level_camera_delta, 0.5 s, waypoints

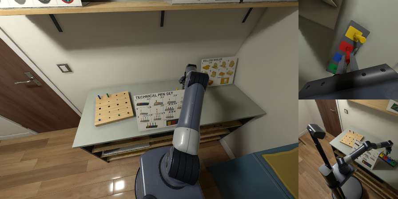R 328 657 685, 1 100 0, -76 1 65, 13. Base. Head -9 49. Camera 1598, 0 76 65, 100 0 0

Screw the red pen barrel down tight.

R500501500501621501487 B500500500
